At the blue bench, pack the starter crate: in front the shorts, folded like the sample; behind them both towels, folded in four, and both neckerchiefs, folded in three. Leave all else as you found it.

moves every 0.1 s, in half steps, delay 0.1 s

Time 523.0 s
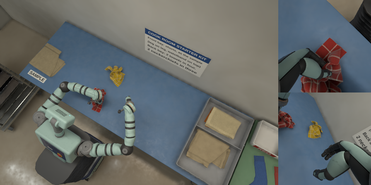C570 R469877366500600500491500600039t513513604i518564605m503566606e468865277 L393914381435571529436429529000t512466605i519459605m503463605e339875399

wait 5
L496498499
hold
L496496499
L496496499
hold
hold
hold
L498488502499498496500
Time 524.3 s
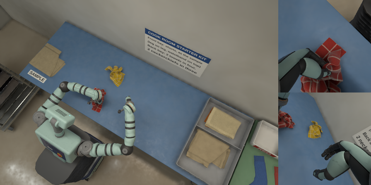C570 R469877366500600500491500600039t513513604i518564605m503566606e468865277 L393914381435571529436429529000t512465604i519459605m503463605e338875399

L497480504497496491500
L497472506496494487500
L499464508494494485500e484504510
L500462510492492485500e484506510
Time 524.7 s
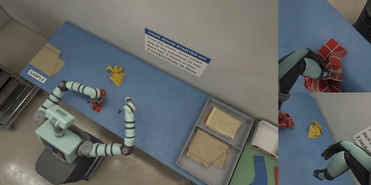C570 R469877366500600501491499600039t513513604i518564605m503566606e468865277 L394908382441577524428436528000t512465604i519459605m503463604e335874401

L501464508492492485500
L499468506496494487500
L497476506498496490500
R496496497 L498486502
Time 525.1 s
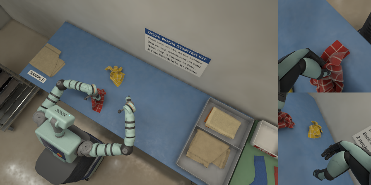C570 R469877366500600500491500600039t513513604i518564605m503566606e468865277 L394903384447583518422444527000t512465604i519459605m503463604e333873403

hold
hold
hold
hold
R492494501498498500500 L495482503499500496500
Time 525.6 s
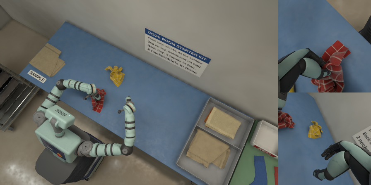C570 R469877366500600500491500600039t513513604i518564605m503566606e468865277 L394902384448584518421445527000t512465604i519459605m503464604e332873403

R485492504498496500500 L495466507496500489500
R481492505498494500500 L492450511494502485500
R477490506496492497500 L490436515493502481500
R477490506496492497500 L491430517493502479500
